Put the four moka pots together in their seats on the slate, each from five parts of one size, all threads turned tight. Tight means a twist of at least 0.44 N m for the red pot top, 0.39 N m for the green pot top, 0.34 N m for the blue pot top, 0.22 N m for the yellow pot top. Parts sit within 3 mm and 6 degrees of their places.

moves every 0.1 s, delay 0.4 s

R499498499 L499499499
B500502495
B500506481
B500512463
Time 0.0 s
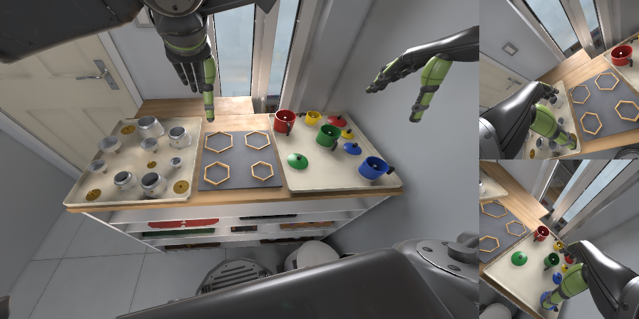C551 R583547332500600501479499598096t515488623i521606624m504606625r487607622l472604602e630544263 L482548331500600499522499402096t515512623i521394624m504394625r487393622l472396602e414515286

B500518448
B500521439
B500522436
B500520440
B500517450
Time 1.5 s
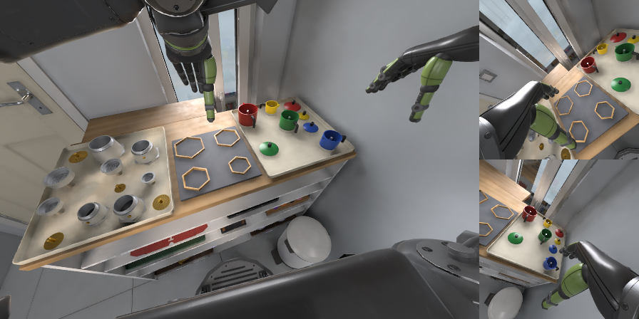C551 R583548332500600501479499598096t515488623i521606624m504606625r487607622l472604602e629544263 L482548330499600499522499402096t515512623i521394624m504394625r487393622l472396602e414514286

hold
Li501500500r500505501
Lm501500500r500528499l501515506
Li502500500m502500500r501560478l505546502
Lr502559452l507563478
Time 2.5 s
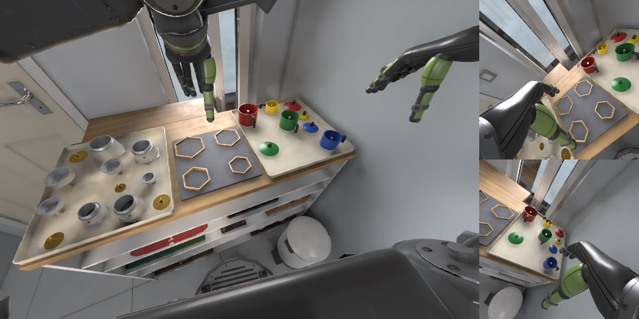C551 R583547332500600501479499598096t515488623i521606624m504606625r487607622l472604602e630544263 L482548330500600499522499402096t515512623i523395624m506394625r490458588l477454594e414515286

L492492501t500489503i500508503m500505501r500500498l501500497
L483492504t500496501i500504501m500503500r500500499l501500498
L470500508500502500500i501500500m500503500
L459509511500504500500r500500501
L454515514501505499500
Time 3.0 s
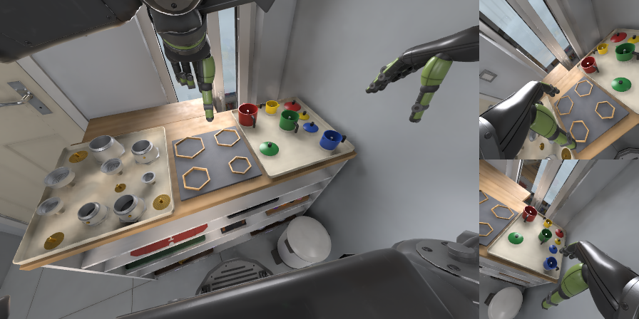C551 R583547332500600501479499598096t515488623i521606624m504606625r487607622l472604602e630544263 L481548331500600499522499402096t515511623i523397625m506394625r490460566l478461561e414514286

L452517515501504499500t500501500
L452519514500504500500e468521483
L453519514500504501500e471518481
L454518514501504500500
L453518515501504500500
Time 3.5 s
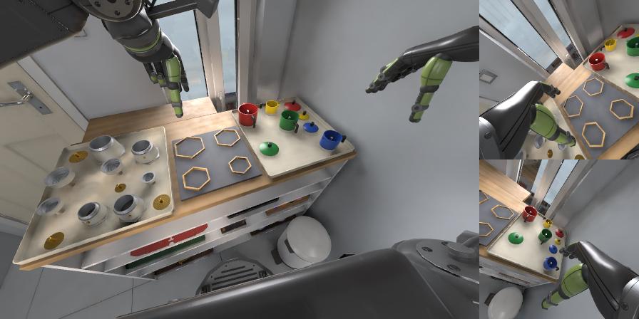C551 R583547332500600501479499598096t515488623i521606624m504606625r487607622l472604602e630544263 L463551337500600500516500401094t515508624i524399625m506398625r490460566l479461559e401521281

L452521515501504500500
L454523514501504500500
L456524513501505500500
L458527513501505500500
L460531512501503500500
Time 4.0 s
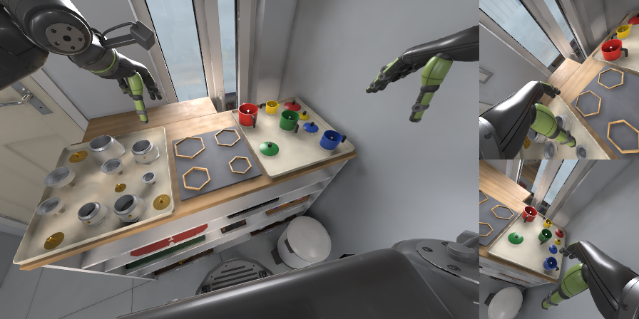C551 R583547332500600501479499598096t515488623i521606624m504606625r487607622l472604602e630544263 L437562345500600499509499400095t515508624i524399625m506398625r490460566l479461559e385533271

L463535511500502500500e492515489
L468540510e494515492
L476542508501500500500e495517494
L486540504e497516496
L492531501
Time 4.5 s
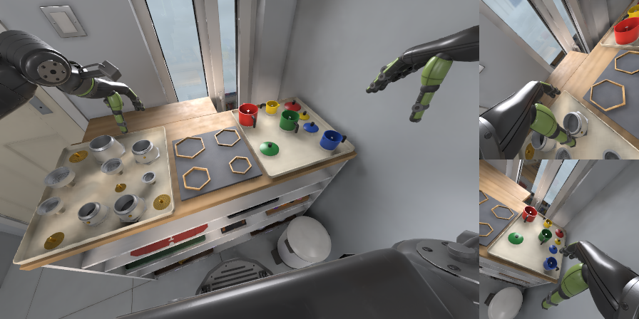C551 R583547332500600501479499598096t515488623i521606624m504606625r487607622l472604602e630544263 L413580353500600500500500400095t515508624i524398625m506398625r490460566l479461559e377545262

L497517500
L499506499
hold
hold
hold
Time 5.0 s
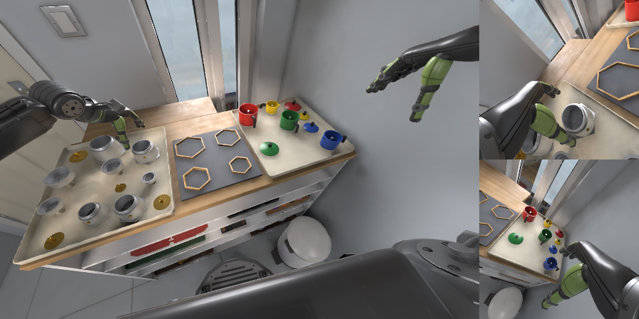C551 R583547332500600501479499598096t515488623i521606624m504606625r487607622l472604602e630544263 L405598355500600500500500400095t515508624i524398625m506398625r490460566l479461559e375552260

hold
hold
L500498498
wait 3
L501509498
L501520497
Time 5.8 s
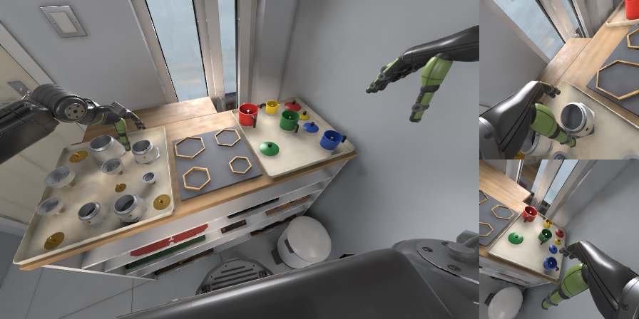C551 R583547332500600501479499598096t515488623i521606624m504606625r487607622l472604602e630544263 L405599355500600500500500400095t515508624i524398625m506398625r490460566l479461559e375553260

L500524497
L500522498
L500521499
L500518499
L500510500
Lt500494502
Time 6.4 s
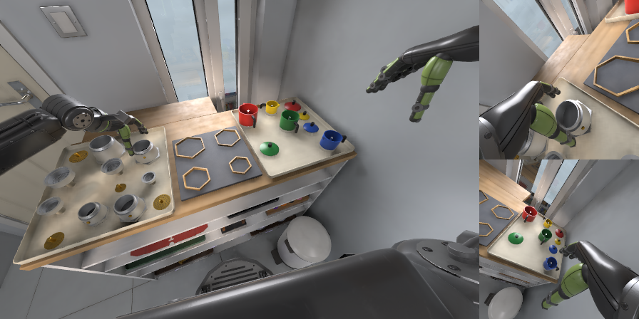C551 R583547332500600501479499598096t515488623i521606624m504606625r487607622l472604602e630544263 L406606354500600500500500400095t515508624i524398625m506398625r490460566l479461559e375555259

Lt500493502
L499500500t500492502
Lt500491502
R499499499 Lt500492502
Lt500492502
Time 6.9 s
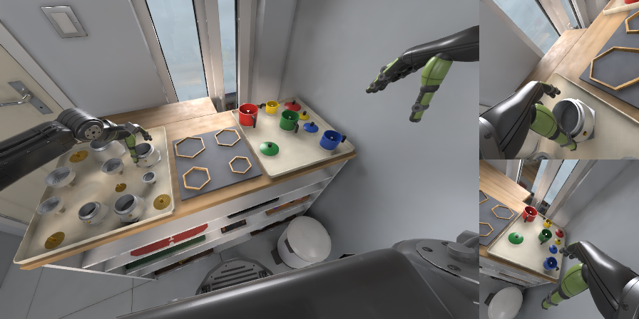C551 R583547332500600501479499598096t515488623i521606624m504606625r487607622l472604602e630545263 L406613354500600500500500400096t515513623i524398625m506398625r490460566l479461559e375558260

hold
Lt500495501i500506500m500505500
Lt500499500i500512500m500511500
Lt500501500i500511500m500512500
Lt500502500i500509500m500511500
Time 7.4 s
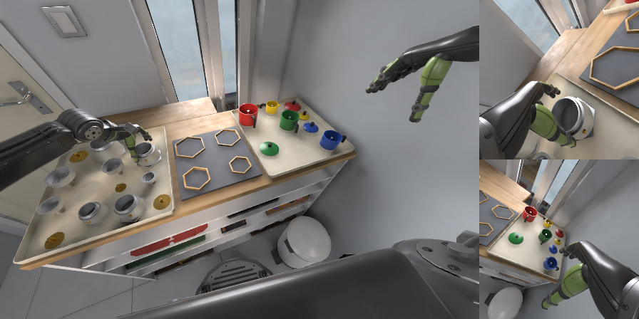C551 R583547332500600501479499598096t515488623i521606624m504606625r487607622l472604602e630545263 L406614354500600500500500400095t515509624i524398625m506398625r490460566l479461559e375558260

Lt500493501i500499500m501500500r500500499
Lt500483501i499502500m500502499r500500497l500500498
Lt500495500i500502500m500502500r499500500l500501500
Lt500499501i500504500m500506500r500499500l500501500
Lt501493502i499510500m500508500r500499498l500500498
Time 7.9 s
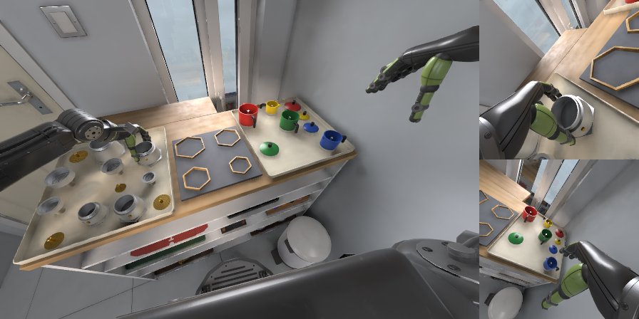C551 R583547332500600501479499598096t515488623i521606624m504606625r487607622l472604602e630544263 L406614354500600500500500400081t515506625i524411626m506411625r490460566l479461559e375558259

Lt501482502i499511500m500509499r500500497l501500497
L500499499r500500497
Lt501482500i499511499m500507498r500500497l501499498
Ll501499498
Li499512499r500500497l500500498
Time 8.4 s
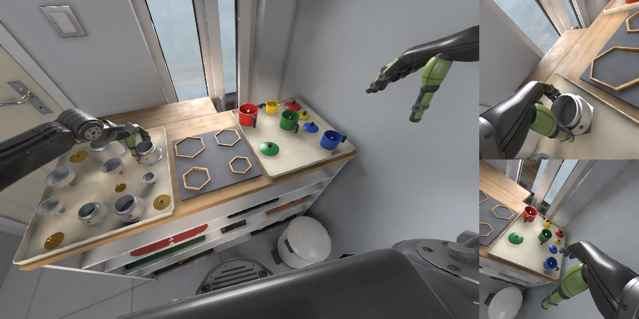C551 R583547332500600501479499598096t515488623i521606624m504606625r487607622l472604602e630544263 L406613354500600500500500400072t514501626i524412626m506416625r490459565l479461558e375558259

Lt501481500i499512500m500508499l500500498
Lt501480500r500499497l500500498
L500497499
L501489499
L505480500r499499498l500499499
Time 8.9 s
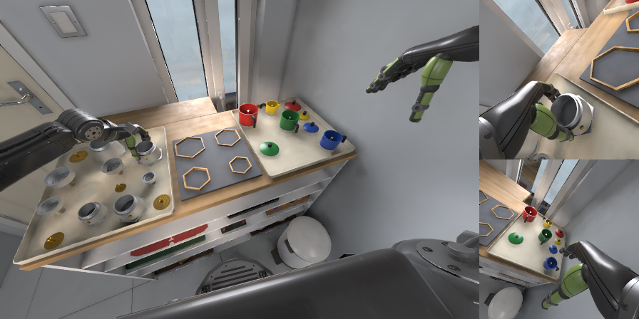C551 R583547332500600501479499598096t515488623i521606624m504606625r487607622l472604602e630544263 L406614354500600500500500400069t515499626i523413625m506418624r490460560l479461554e375558259

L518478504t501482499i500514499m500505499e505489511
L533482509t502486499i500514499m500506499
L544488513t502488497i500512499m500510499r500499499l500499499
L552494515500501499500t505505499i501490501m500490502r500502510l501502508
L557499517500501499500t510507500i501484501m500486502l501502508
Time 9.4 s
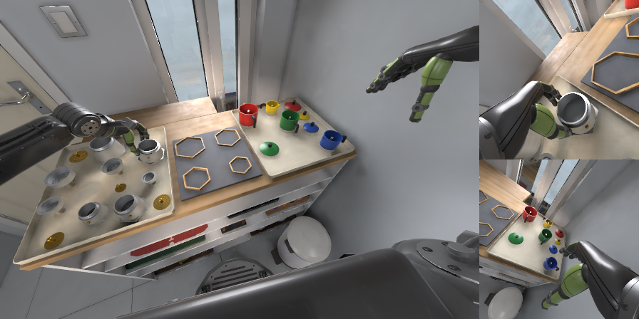C551 R583547332500600501479499598096t515488623i521606624m504606625r487607622l472604602e631544263 L409607355500600500500500400045t514484626i523423625m506426624r490458556l479460552e376556261

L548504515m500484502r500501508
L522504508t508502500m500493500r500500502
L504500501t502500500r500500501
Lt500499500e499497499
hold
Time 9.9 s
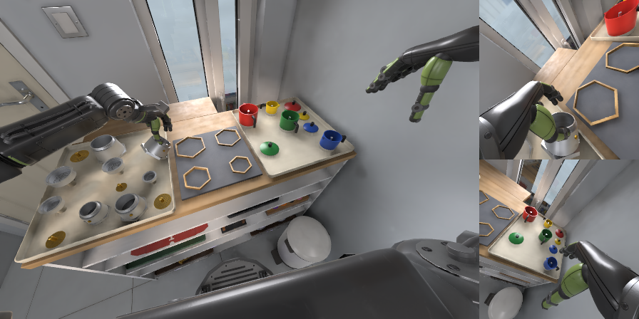C551 R583547332500600501479499598096t515488623i521606624m504606625r487607622l472604602e630544264 L432603363500600500499500400059t513492624i524418626m506419625r490460565l479461558e385554275

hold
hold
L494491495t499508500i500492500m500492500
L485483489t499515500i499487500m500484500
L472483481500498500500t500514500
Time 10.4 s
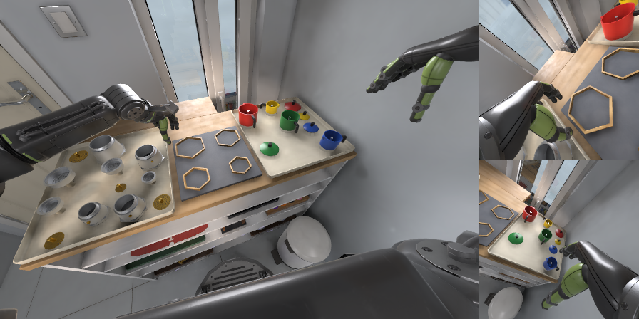C551 R583547331500600501479499598096t515488623i521606624m504606625r487607622l472604602e630544263 L435603364500600501500501400063t516492624i524414626m506414625r490460566l479461559e388554277

L463489474500497500500t500509500i500493500
L459495472500496500500i500495500
L462501474499496500500
R500499499 L472508481i500499500
L484513489e492502485
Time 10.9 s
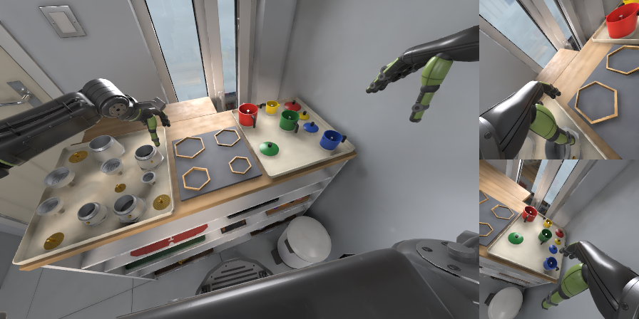C551 R583547331500600501479499598096t515488623i521606624m504606625r487607622l472604602e630544263 L426598358500600501502501400091t515507624i523402626m506400625r490460566l479461559e383552272

L493511495
L498505498
hold
hold
hold
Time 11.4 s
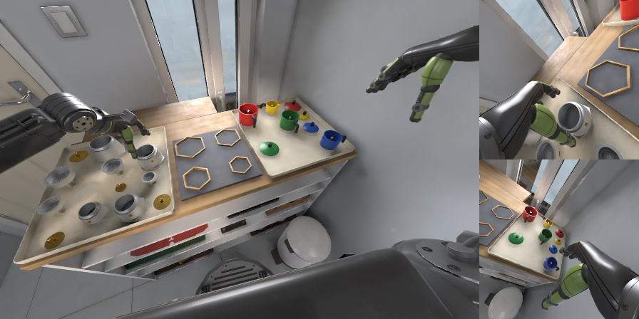C551 R583547332500600501479499598096t515488623i521606624m504606625r487607622l472604602e630544263 L412601348500600500506500400095t515508624i524398626m506399625r490460566l479461559e374553258

L500507500t500495500i500503500m500505500
L500515500
L500519500t500495500i500503499m500505500
L500518499t500496500i500503499m500505500
L500517499t500495500i500504500m500505500
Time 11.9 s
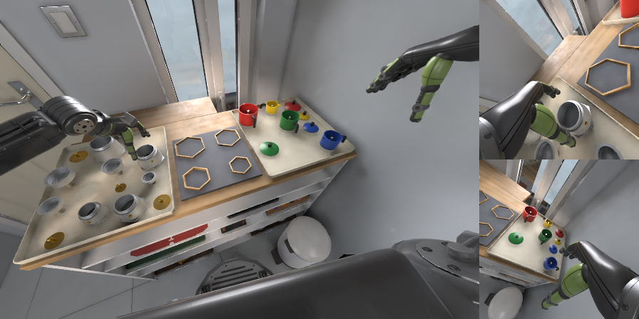C551 R583547332500600501479499598096t515488623i521606624m504606625r487607622l472604602e630544263 L412602348500600500506500400095t515508624i524398626m506399625r490460566l479461559e374553257

L499515499t500495500i500506500m500505500
L499508499t500495500i500506500m500505500
Lt500499500i500505500m500505500
L500500499t500501500i500501500m501500500
Lt500491501i500504501m500503500r500500499
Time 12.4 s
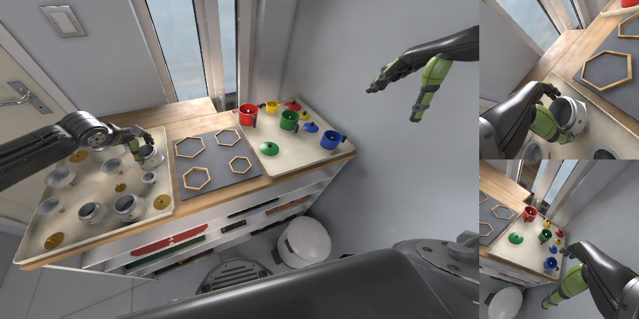C551 R583547332500600501479499598096t515488623i521606624m504606625r487607622l472604602e630544263 L412612348500600500505500400079t515500624i523405625m506407625r490460566l479461559e374557257

Lt501481500i500507500m500507499r500500497l500500498
Lt501474499i499511500m500511499l501500497
Lm500511499r500500497
L499498499i499512500m500512499r500500497l501499497
L501489499r500500497
L504480501r500500497l500500498
L516477506501502500500r500500497l500500498
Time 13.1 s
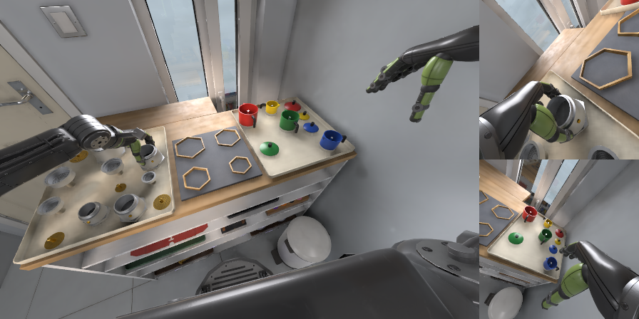C551 R583547332500600501479499598096t515488623i521606624m504606625r487607622l472604602e630544263 L412614348500600500505500400072t515497624i524409625m506410625r490460564l479461558e374558258

L529481511500504500500e510491520
L539486516500506500500r500499497l500499498e516493528
L546491519500507500500e521497532
L549494519501507499500e525499533
L549493519501507499500r500499499l500499499e527498533
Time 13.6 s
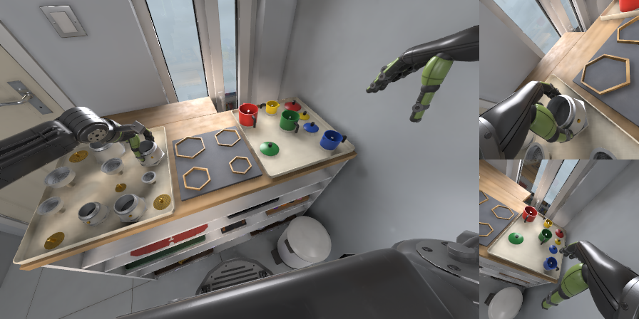C551 R583547332500600501479499598096t515488623i521606624m504606625r487607622l472604602e630544263 L415608349500600500505500400072t515497624i524410625m506410625r490460560l479461554e375557260

L549494519501507500500e530498532
L549494519501507500500e533498531
L548494519501507500500r499499499l500499499
L548493520501507500500
L548494520501507500500
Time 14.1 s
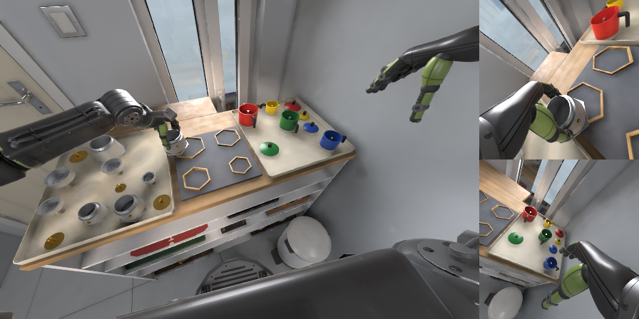C551 R583547331500600501479499598096t515488623i521606624m504606625r487607622l472604602e630545263 L439604360500600500492500400072t515497624i524410625m506410625r490459557l479459552e387554276

L547494519501507499500
L546496518501507499500e542498520
L541500517501507500500e540499517
L530506512501505500500e532503511
L517512506
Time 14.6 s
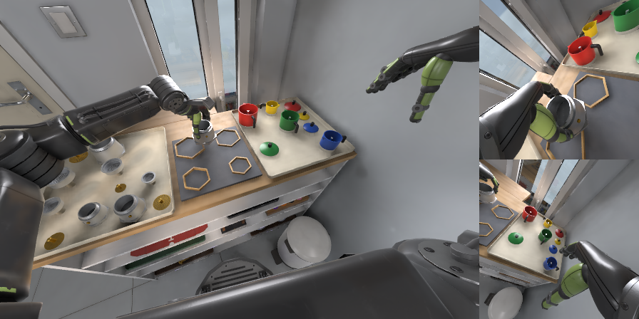C551 R583547331500600501479499598096t515488623i521606624m504606625r487607622l472604602e630545263 L466602371500600501479501402072t515497624i524410625m506410625r490458556l478458551e406554292

L506510502
L501506500
L499503499
L499501498
hold
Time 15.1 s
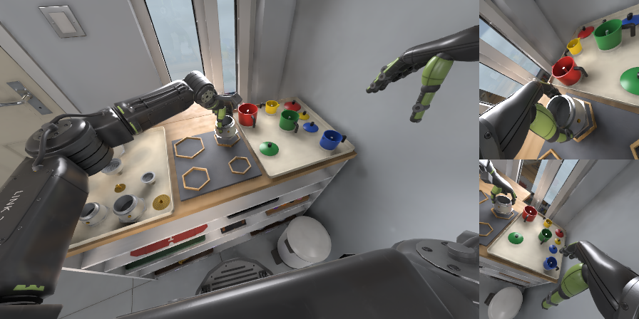C551 R583547331500600501479499598096t515488623i521606624m504606625r487607622l472604602e629544263 L485604379501600501469501405072t515497624i524410625m506410625r490458556l478458551e423555299

hold
L499499499
hold
hold
L499502498499501501500
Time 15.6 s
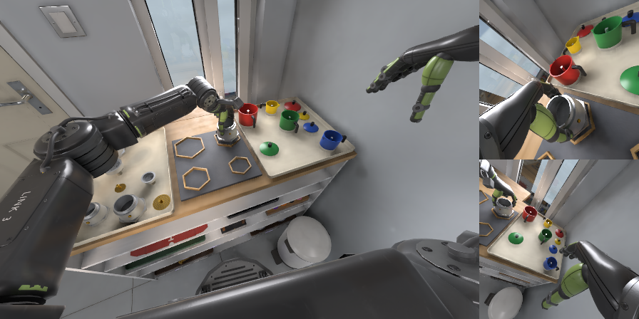C551 R583547331500600501479499598096t515488623i521606624m504606625r487607622l472604602e630544263 L485607380501600501470501405072t515497624i524410625m506410625r490458556l478458551e424556300

L499505499498501502500
L499507499
L499507499
L499507498
L499505498
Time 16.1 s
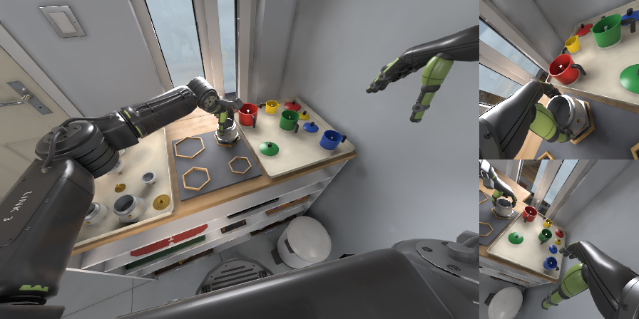C551 R583547331500600501479499598096t515488623i521606624m504606625r487607622l472604602e630544263 L485608380500600500469500405072t515497624i524410625m506410625r490458556l478458551e425557300

L499502499
L499500499
hold
hold
L499500499t501488500i499506500m500506499
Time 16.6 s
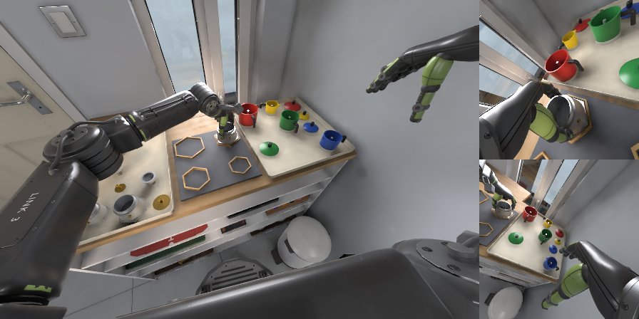C551 R583547331500600501479499598096t515488623i521606624m504606625r487607622l472604602e630544263 L485612380499600499469499405072t515497624i524410625m506410625r490458556l478458551e426559300

L499500499499499500500t500499500i500500501m500501500
Lt500502500i500498500m500498500
L500499498500499500500t500504500i500496500m500496500
L500498499t500507500i500492499m500491500r500501502l500501501
L499494499i500493500r500501506l501503503
L499483498t500503500i500496500m500496500r500501505l500501504
L498474497l501502504
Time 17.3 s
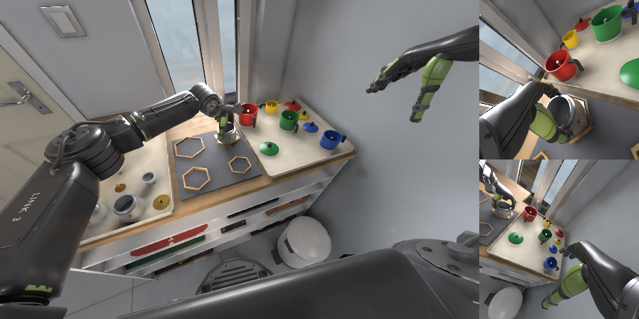C551 R583547331500600501479499598096t515488623i521606624m504606625r487607622l472604602e630544263 L485612380499600499469498405075t515499624i524408626m506409625r490458556l478458551e426559300

L492473491r500500502l501501506
L483478484r500500502l501501504
L471487474500498500500r500500502e463490488
L462495466500495500500r500500502l500500501
L458500462499494500500r500500502l500500501
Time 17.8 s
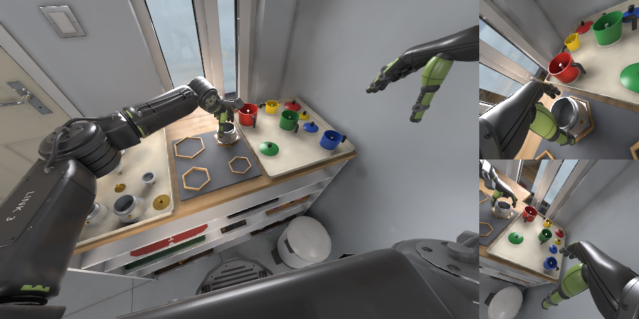C551 R583547331500600501479499598096t515488623i521606624m504606625r487607622l472604602e630544263 L485606379499600499470499405090t515505624i524401625m506401625r490459561l478460555e425556300

L457500461499495500500r500500502
L458501461500496499500
L458501461500496499500e459499466
L458501461499495500500r500500501
L458501462499495500500
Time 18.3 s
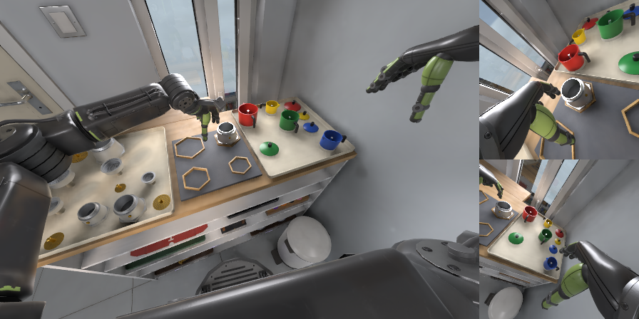C551 R583547331500600501479499598096t515488623i521606624m504606625r487607622l472604602e630544263 L469600366499600499476499403089t515505624i524401625m506401625r490459564l478461559e405552291

L457502462499496500500
L456501461499496500500
L458501462500496500500
L458501462500495500500
L458501462500495500500e480496445
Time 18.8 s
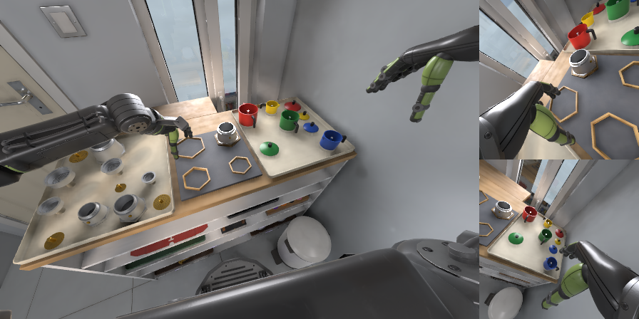C551 R583547331500600501479499598096t515488623i521606624m504606625r487607622l472604602e630545263 L447601345500600500484500401089t515505624i524401625m506401625r490460566l478461559e383553272

L458501462499496500500
L458501462499496500500
L458501462500495500500
L458500462500495500500
L458501462500495499500
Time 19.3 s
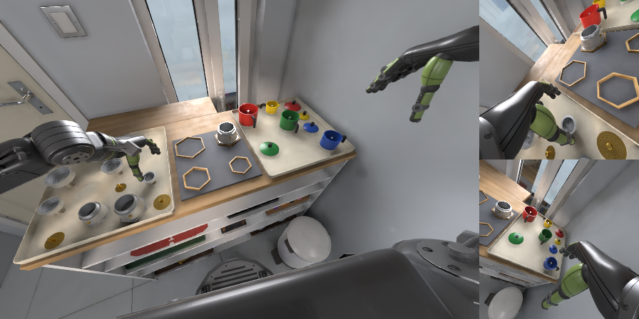C551 R583547332500600501479499598096t515488623i521606624m504606625r487607622l472604602e630545263 L425602325500600500493500400089t515505624i524401625m506401625r490459566l478461559e369553245

L459503464500495499500
L463506467500495500500
L473511476
L484515487
L493512495
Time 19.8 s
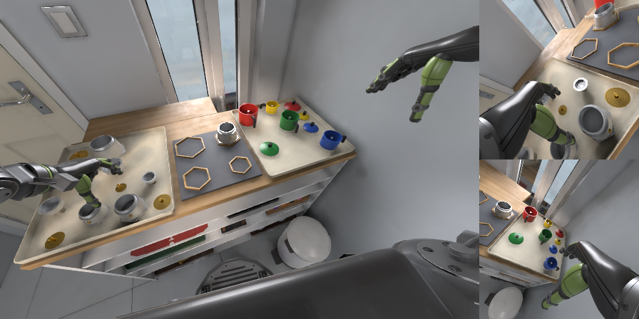C551 R583547332500600501479499598096t515488623i521606624m504606625r487607622l472604602e630545264 L402602304500600500501500400089t515505624i524401625m506401625r490459566l478461559e367552211

L497507499
hold
hold
hold
hold
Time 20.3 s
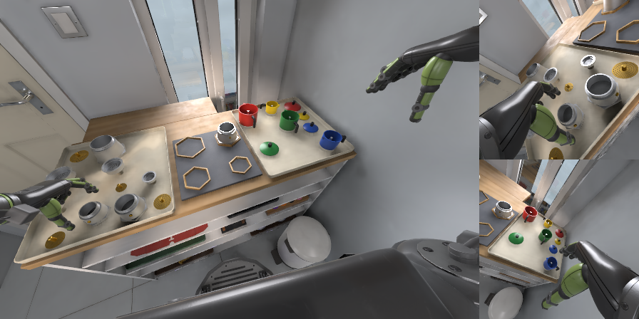C551 R583547332500600501479499598096t515488623i521606624m504606625r487607622l472604602e630545264 L390608293500600500505500400089t515505624i524401625m506401625r490459566l478461559e372550196

hold
L500500502
hold
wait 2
L500510501t500488500i500512500m500512500
L499520502e498504505
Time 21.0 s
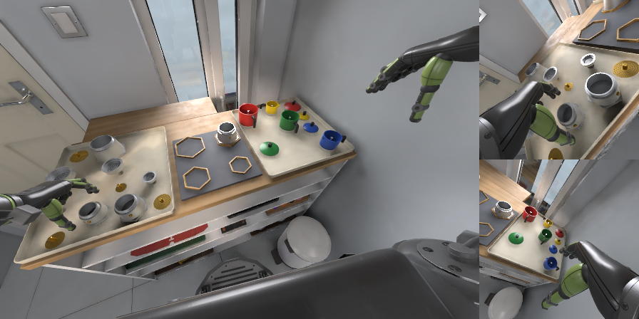C551 R583547332500600501479499598096t515488623i521606624m504606625r487607622l472604602e630545264 L390609294500600500505500400089t515505624i524401625m506401625r490459566l478461559e371550196

L499521502t500489500i500512500m500512500
L499514502t500489500i500512500m500512500
L500507501t500493500i500507500m500508500
Lt500494500i500502500m500502500r500500499
Lt501488499i499503500m500502499r500500497l501499498
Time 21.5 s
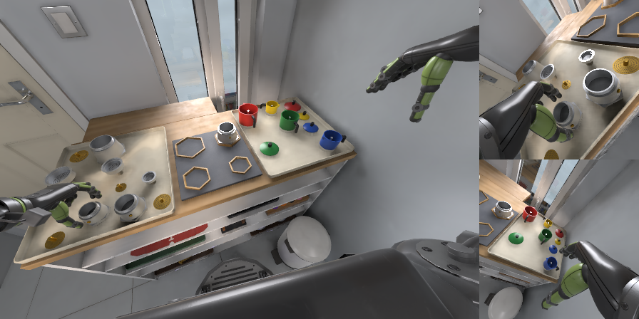C551 R583547332500600501479499598096t515488623i521606624m504606625r487607622l472604602e630544264 L389614294500600500505500400068t515495625i524412625m506412625r490459566l478461559e371551197

Lt501480497i499508499m500507498
Li499509499m500509498r500500497l501499497
L500497500t501479497i499514499m500512498r500500497
L501485500m500513498l500500498
L504471501r500500497l500500498
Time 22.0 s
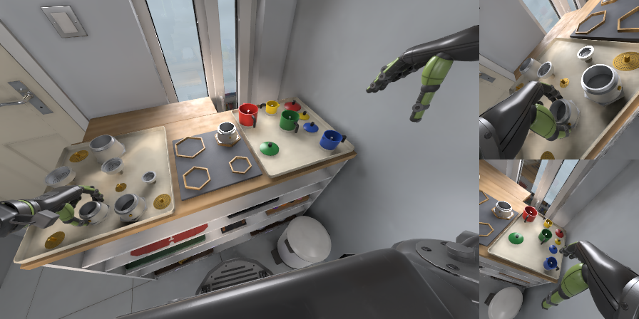C551 R583547332500600501479499598096t515488623i521606624m504606625r487607622l472604602e630544264 L389617294500600500505500400053t515487624i524419626m506419625r490459564l479461558e371551199

L514461505t501478496i499512498m500511498l500500498
L525459510
L536465515i499511498r500499497l500499498
L542474518500501500500
L544483519500507500500
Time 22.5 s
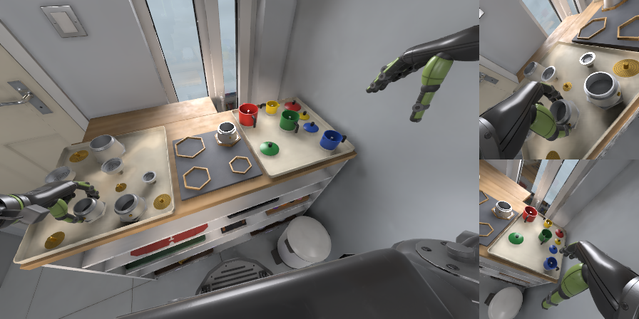C551 R583547332500600501479499598096t515488623i521606624m504606625r487607622l472604602e630544264 L391609295500600500506500400051t515487625i524421626m506421625r490459560l479460555e371551197

L542489518500513500500t502477496r500499498l500499498
L543492518500517500500
L545494519500518499500e501496547
L549497520500518499500e504495551
L549499521500516500500e508497553
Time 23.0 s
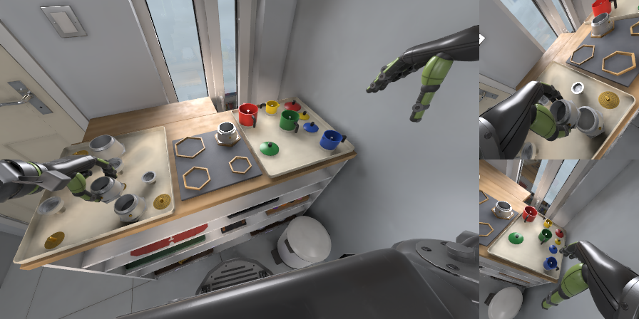C551 R583547332500600501479499598096t515488623i521606624m504606625r487607622l472604602e630544263 L411594304500600500499500400051t515487625i524421625m506421625r490459557l478459552e367552214

L550501520500514500500e513499554
L550501520501513499500e517500553
L550502520501512499500e521501552
L549503520500512500500e525501550
L549502520500512500500e529501548
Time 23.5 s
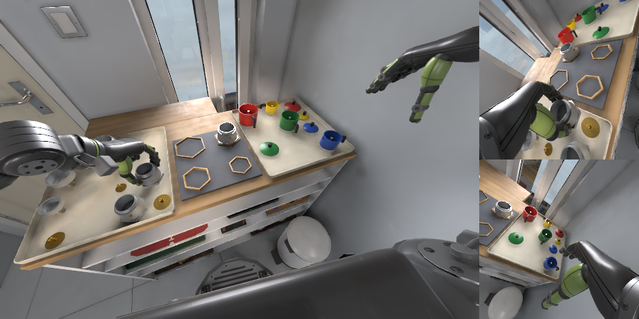C551 R583547332500600501479499598096t515488623i521606624m504606625r487607622l472604602e630545264 L437593315500600500468500405051t515487625i524421625m506421625r490458556l478458551e368551240

L549502520501512499500e531502543
L549503520501512499500e534502540
L548503519501513499500e536503537
L544504518501515499500e534505531
L539506516501516499500e532507525
